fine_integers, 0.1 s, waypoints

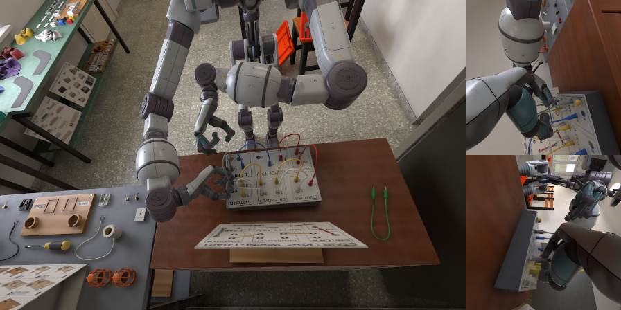R 750 -128 88, 14 86 -49, -95 25 16, 0, tips 22 43 133, 28 67 135, 9 56 79. L 626 -155 155, 66 55 -51, -64 77 0, 28, tips 24 -24 133, 25 -91 135, 9 -54 93. Base. Camera 1030 -27 799, -49 -12 -86, 3 99 -16
74970,-12843,8800,-12797,18338,9348,0,2163,4253,13318,2775,6689,13501,864,5610,7858,62634,-15523,15484,-7309,20072,4130,2794,2396,-2447,13333,2456,-9129,13496,890,-5433,9258,0,0,0

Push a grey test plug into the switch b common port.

74964,-13043,9200,-12795,18239,9367,0,2651,5931,12435,3053,5264,12682,867,5522,7849,62523,-15594,15547,-7326,20088,4116,2807,2398,-2429,13420,2479,-9101,13491,891,-5435,9269,-1,-1,-4
